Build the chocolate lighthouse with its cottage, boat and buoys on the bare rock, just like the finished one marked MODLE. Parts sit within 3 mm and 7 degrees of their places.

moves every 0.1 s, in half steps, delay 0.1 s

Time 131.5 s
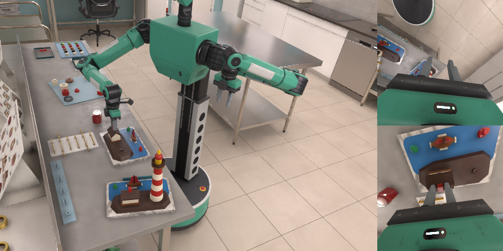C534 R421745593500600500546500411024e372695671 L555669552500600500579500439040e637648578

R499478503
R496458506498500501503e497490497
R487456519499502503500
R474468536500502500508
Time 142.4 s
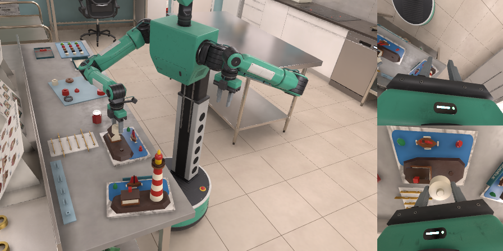C534 R431736575499600500565501424055e381692652 L555669552500600500579500439040e637648578

R523566473
R511554488
R502536499
R499516503
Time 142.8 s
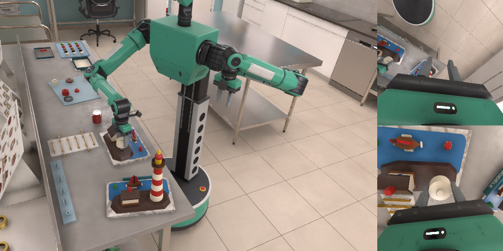C534 R436750568500600500566500425055e389696647 L555669552500600500579500439040e637648578

hold
hold
hold
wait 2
R497498505
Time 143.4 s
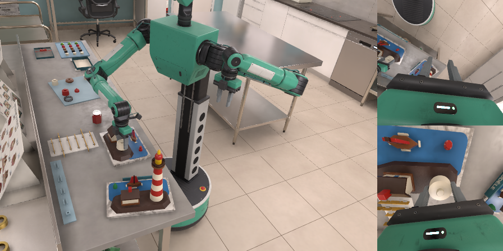C534 R436753568500600500566500425055e389697647 L555669552500600500579500439040e637648578

hold
hold
hold
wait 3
R499506503
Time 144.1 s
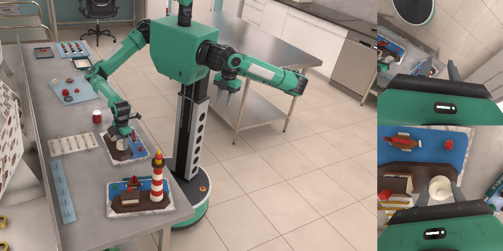C534 R436753568500600500566500425055e389697648 L555669552500600500579500439040e637648578

R497514503
R497518503
R499516503
R501516504
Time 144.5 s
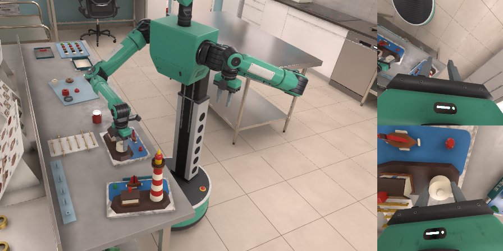C534 R436756568500600500566500425055e389698648 L555669552500600500579500439040e637648578

R501514504
hold
R499500503
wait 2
R499500503498500501513
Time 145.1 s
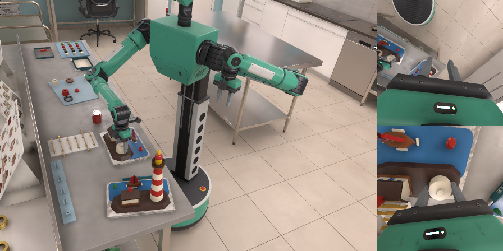C534 R436759568500600500566500425055e390699648 L555669552500600500579500439040e637648578

hold
hold
hold
hold
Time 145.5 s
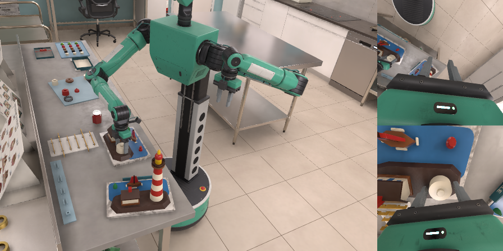C534 R436759568500600499566500425068e390699649 L555669552500600500579500439040e637648578

hold
R501476502
R499450504e496486493
R491428510e486478496
R482418521e475472502
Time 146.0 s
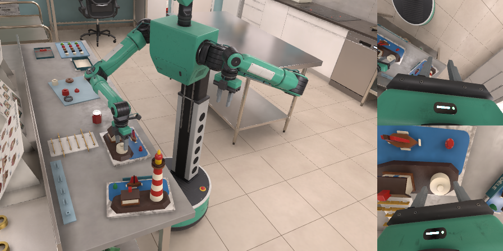C534 R436752568500600499566500425068e389697648 L555669552500600500579500439040e637648578

R462422538
R448438558
R436464572
R430488580
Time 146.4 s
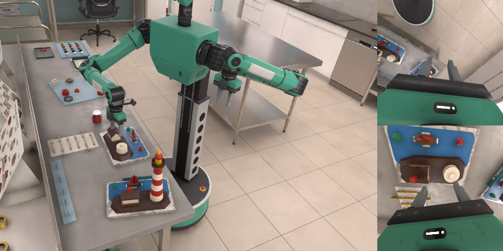C534 R427737577500600499566499425068e380692654 L555669552499600500579500439040e637648578

R430500587e452498588
R432500586e457496591
R433502588503498501500e460490594
R438502591
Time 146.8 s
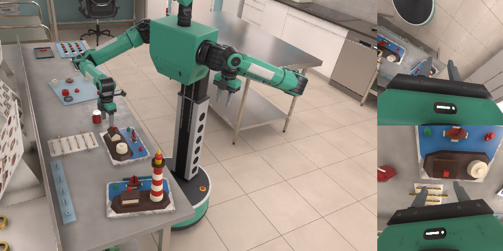C534 R412736596500600499567500425068e368690674 L555669552499600500579500439040e637649578

R443504593
R445506594
R448506598
R453506600
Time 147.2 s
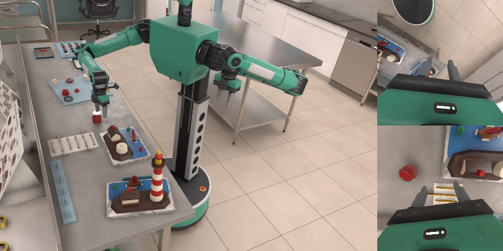C534 R399737616499600500567500426068e361686697 L555669552499600500579500439040e637648578

R456508601
R457508599
R457508599
R456508601
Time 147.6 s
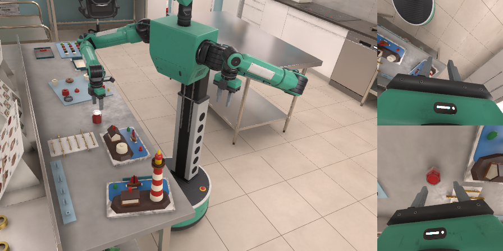C534 R390739638499600500567500426068e359679721 L555669552500600500579500439040e637648578

R458506601
R462508601
R467508604
R472508604
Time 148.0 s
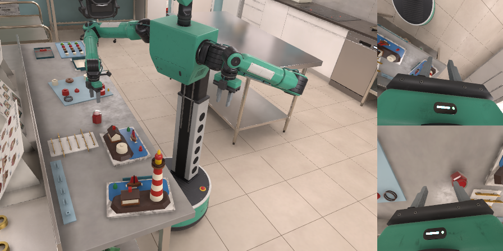C534 R381741660499600500567500426068e362666745 L555668552500600500579500439040e637648578

R476508605
R479508608
R485506606
R488506608
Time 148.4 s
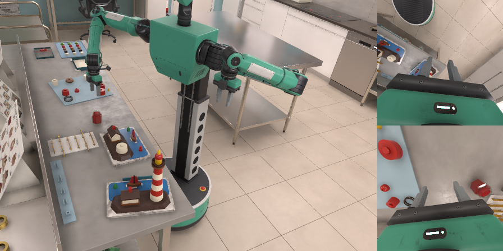C534 R376743683499600500567500426068e371649764 L555668552500600500579500439040e637648578

R490508607
R491510606e548426541
R497514604e545436533
R499514597
